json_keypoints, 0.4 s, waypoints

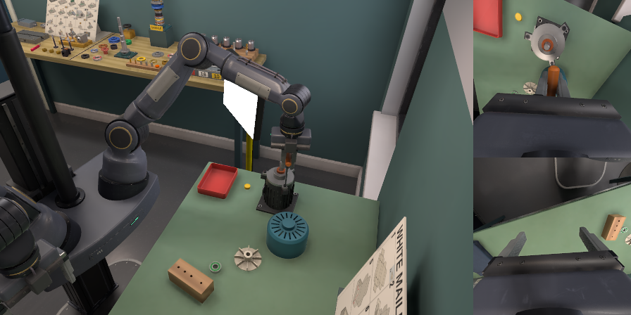R 318 -289 1082, 0 0 -100, 0 100 0, 110. L 531 387 1042, 0 0 -100, 90 43 0, 16. Camera 841 -414 1751, -41 66 -63, 85 52 0
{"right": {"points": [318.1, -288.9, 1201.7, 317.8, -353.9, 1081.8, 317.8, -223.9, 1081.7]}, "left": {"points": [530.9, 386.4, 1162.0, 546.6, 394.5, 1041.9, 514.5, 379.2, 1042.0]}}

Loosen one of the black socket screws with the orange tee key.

{"right": {"points": [317.9, -288.8, 1201.7, 317.7, -353.9, 1081.8, 317.8, -223.9, 1081.7]}, "left": {"points": [530.0, 387.5, 1162.3, 538.9, 382.6, 1042.3, 521.6, 392.5, 1042.3]}}
